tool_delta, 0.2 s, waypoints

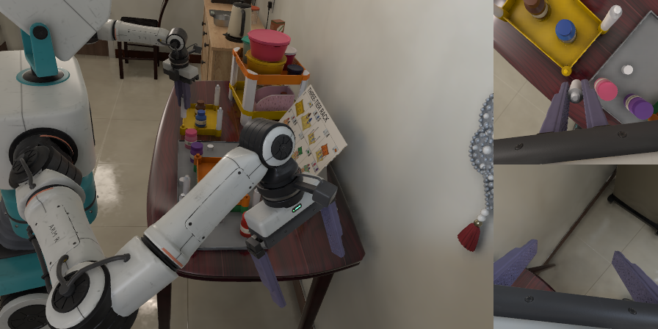R 168 517 429, 41 91 -10, -75 27 -60, 128. L -157 693 1331, 10 99 14, 82 0 -57, 21. Base. Camera 1626, 7 58 81, 99 -12 0

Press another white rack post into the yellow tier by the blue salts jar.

R500500500 L517480530500501500489 B500500500
